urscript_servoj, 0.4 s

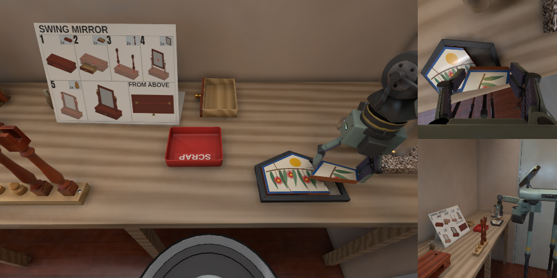R joints 109 103 -74 115 -71 98 30, 499 -314 75, 0 0 -100, -35 -94 -1, 87. Torso joints 610. Base. Head 0 49. Camera 234 0 477, 66 0 -75, 0 -100 0
servoj([1.9075, 1.8032, -1.2986, 2.0154, -1.2376, 1.7051, 0.5250])
rq_move(70)
set_torso([0.610])
set_base([0.000, 0.000, 0.0000])
set_head([-0.0017, 0.8495])

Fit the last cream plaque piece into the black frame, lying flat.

servoj([1.9254, 1.8401, -1.3744, 2.0106, -1.2463, 1.6276, 1.0182])
rq_move(90)
set_torso([0.609])
set_base([0.000, 0.000, -0.0001])
